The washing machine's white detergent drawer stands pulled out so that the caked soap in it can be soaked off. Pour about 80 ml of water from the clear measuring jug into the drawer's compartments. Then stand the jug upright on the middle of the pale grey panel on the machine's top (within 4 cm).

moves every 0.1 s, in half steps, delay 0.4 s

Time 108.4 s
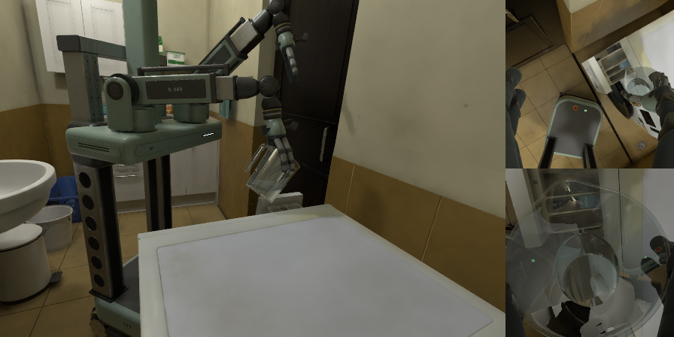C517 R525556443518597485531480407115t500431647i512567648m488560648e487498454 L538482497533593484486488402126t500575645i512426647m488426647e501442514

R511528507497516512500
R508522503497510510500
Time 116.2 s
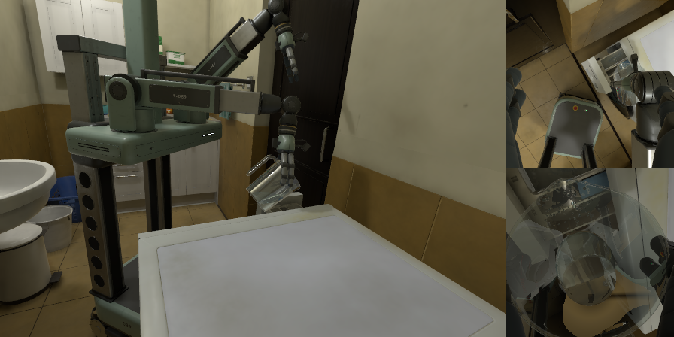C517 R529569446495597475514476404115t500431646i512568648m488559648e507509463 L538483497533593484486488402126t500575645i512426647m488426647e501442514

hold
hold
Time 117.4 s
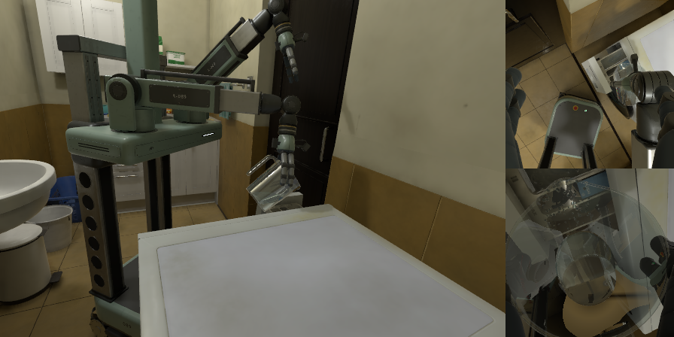C517 R529569446495597475514476404115t500431646i512568648m488559648e507509463 L538483497533593484486488402126t500575645i512426647m488426647e501442514

hold
hold
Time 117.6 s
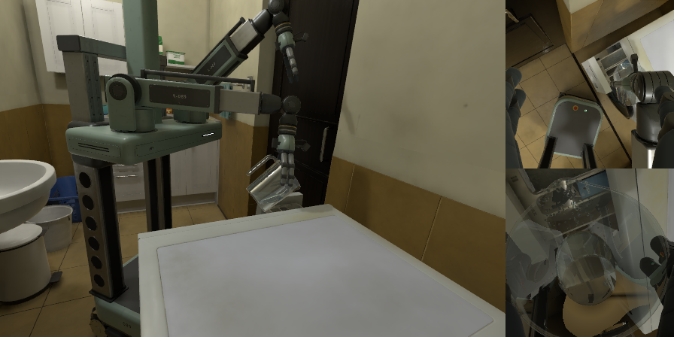C517 R529569446495597475514476404115t500431646i512568648m488559648e507509463 L538483497533593484486488402126t500575645i512426647m488426647e501442514

hold
hold
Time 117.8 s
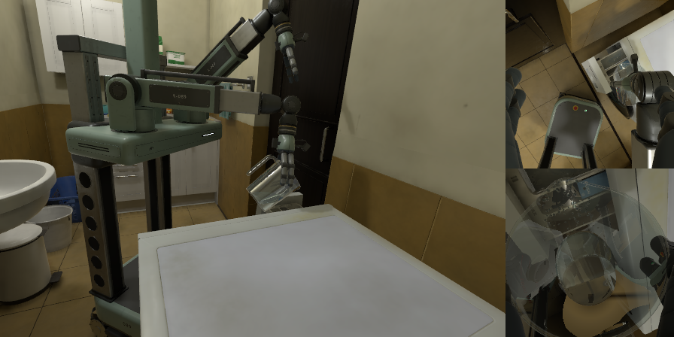C517 R529569446495597475514476404115t500431646i512568648m488559648e507509463 L538483497533593484486488402126t500575645i512426647m488426647e501442514

hold
hold
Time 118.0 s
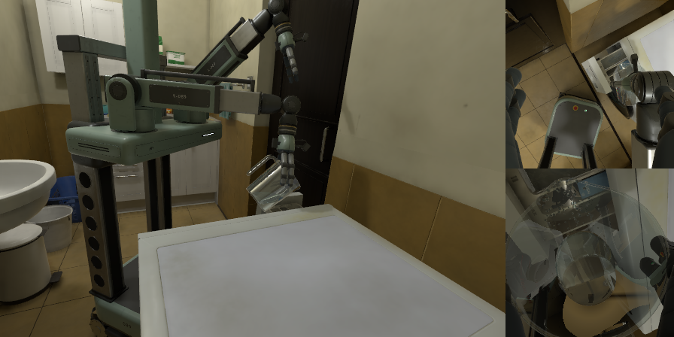C517 R529569446495597475514476404115t500431646i512568648m488559648e507509463 L538483497533593484486488402126t500575645i512426647m488426647e501442514

hold
hold
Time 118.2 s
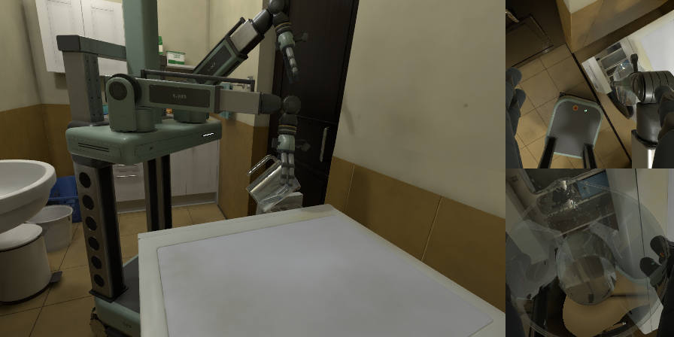C517 R529569446495597475514476404115t500431646i512568648m488559648e507509463 L538483497533593484486488402126t500575645i512426647m488426647e501442514

hold
hold
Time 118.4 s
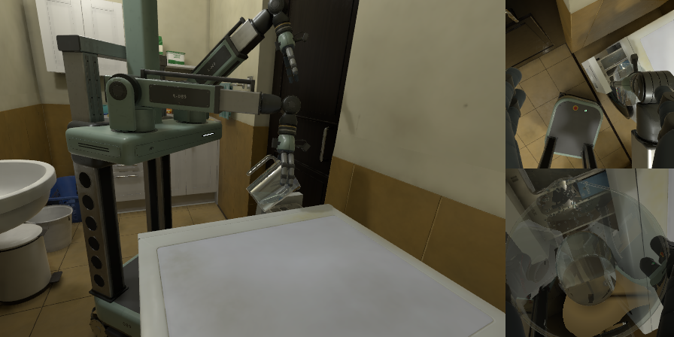C517 R529569446495597475514476404115t500431646i512568648m488559648e507509463 L538483497533593484486488402126t500575645i512426647m488426647e501442514

hold
hold
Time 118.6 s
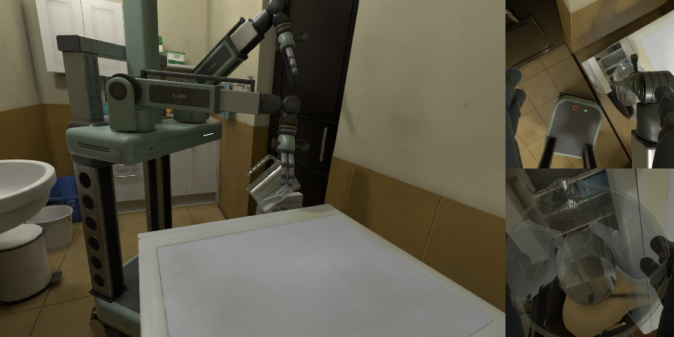C517 R529569446495597475514476404115t500431646i512568648m488559648e507509463 L538483497533593484486488402126t500575645i512426647m488426647e501442514

hold
hold
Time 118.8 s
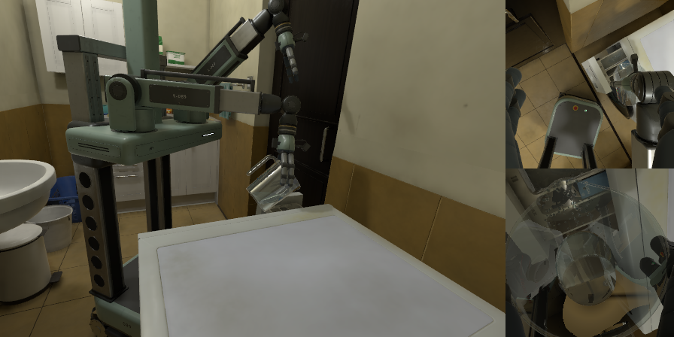C517 R529569446495597475514476404115t500431646i512568648m488559648e507509463 L538483497533593484486488402126t500575645i512426647m488426647e501442514

hold
hold
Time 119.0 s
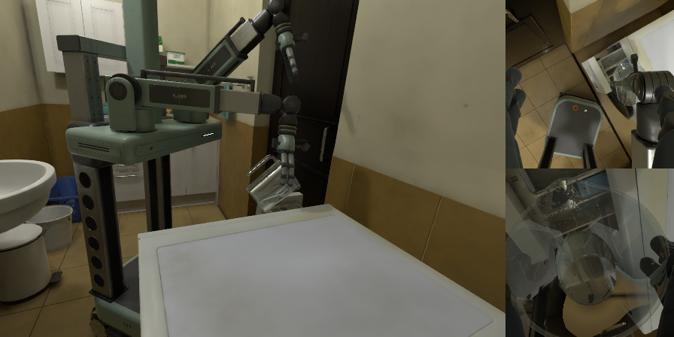C517 R529569446495597475514476404115t500431646i512568648m488559648e507509463 L538483497533593484486488402126t500575645i512426647m488426647e501442514

hold
hold
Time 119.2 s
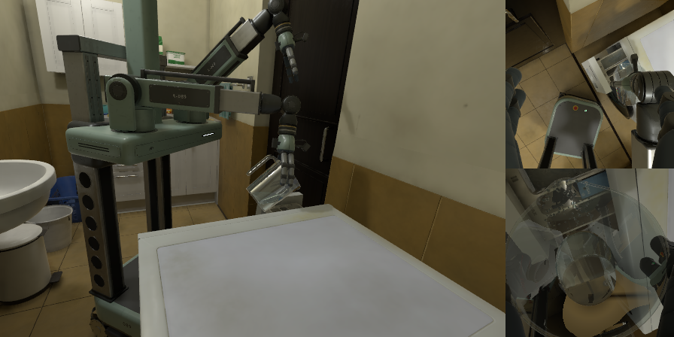C517 R529569446495597475514476404115t500431646i512568648m488559648e507509463 L538483497533593484486488402126t500575645i512426647m488426647e501442514

hold
hold
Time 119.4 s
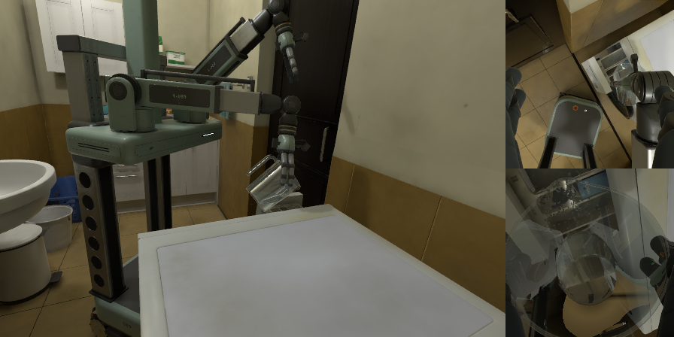C517 R529569446495597475514476404115t500431646i512568648m488559648e507509463 L538483497533593484486488402126t500575645i512426647m488426647e501442514

hold
Ri500491503
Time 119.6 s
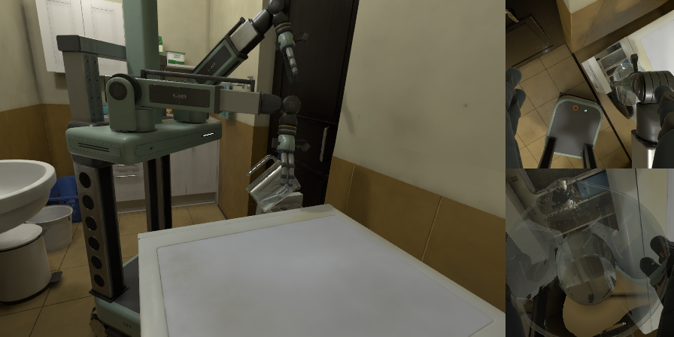C517 R529569446495597475514476404115t500431646i512568648m488559648e507509463 L538483497533593484486488402126t500575645i512426647m488426647e501442514

hold
hold
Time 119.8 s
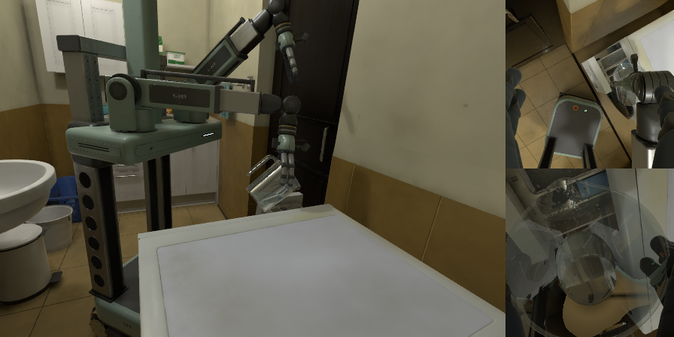C517 R529569446495597475514476404115t500431646i512568648m488559648e507509463 L538483497533593484486488402126t500575645i512426647m488426647e501442514

R498486496500500498500
R495470490501502494500
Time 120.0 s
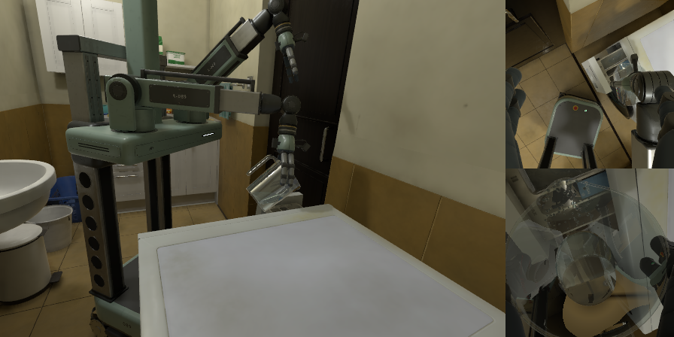C517 R529569446495597475514476404115t500431646i512568648m488559648e507509463 L538483497533593484486488402126t500575645i512426647m488426647e501442514

R490450479505502487500
R489434467506502483500
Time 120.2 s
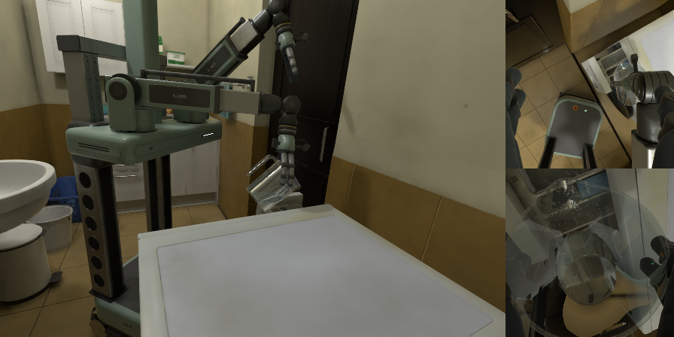C517 R529569446495597475514476404116t500431646i512568648m488559648e507509463 L538483497533593484486488402126t500575645i512426647m488426647e501442514

R487426447508502475500
R487422429509502469500
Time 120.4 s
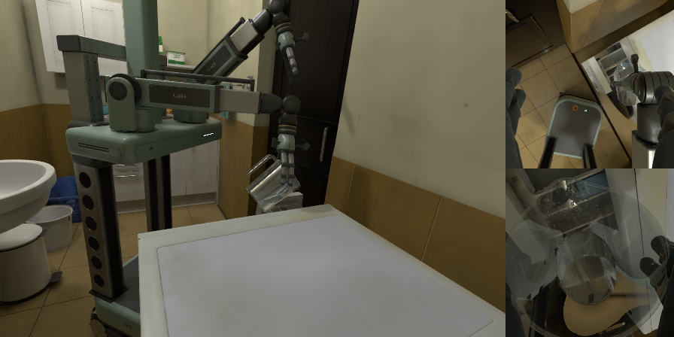C517 R528567446496597475513476404116t500431646i512568648m488559648e506507462 L538483497533593484486488402126t500575645i512426647m488426647e501442514

R487428409511500465500
R489438395512500461500
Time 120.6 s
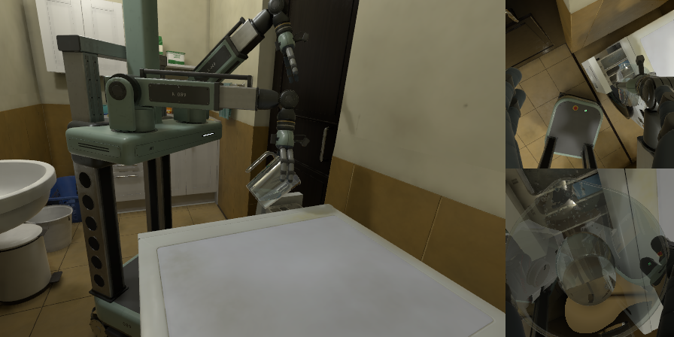C517 R528564444499597477511477403116t500431646i512568648m488559648e504505461 L538483497533593484486488402126t500575645i512426647m488426647e501442514

R494454384512500459500
R498468376512500459500
